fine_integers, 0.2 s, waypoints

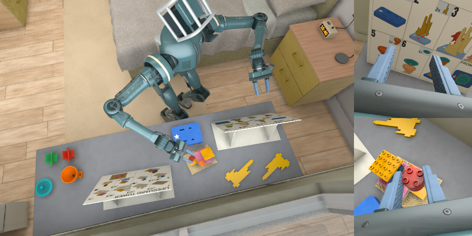R 503 -427 168, 73 30 -62, 37 -93 -1, 30. L 553 114 259, 71 -41 -57, -50 -87 1, 55. Base. Camera 585 -601 1256, -26 25 -93, 73 69 -2
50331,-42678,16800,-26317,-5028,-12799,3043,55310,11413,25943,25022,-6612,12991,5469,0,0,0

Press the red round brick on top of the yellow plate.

50984,-38697,16778,-26236,-5091,-12876,1775,55309,11406,25939,25017,-6612,12990,5469,0,-3,0
